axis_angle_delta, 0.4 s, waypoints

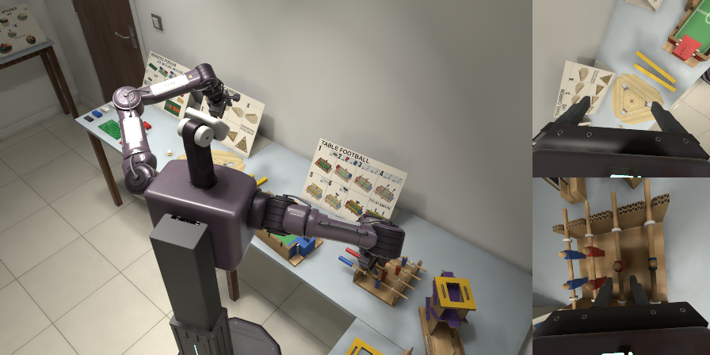R 342 -539 63, 14 -36 -92, -90 34 -27, 30. L 629 198 431, 42 -2 -91, -90 -5 -42, 110. Base. Camera -709 -481 1446, 69 26 -68, 33 -94 -2

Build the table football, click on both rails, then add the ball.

right position: 0.1 -0.2 -0.2; rotation: 0.25 0.96 -0.12 0.3; gripper: 0.0
left position: -0.1 0.0 -0.1
base: 0.1 0.0 0.0
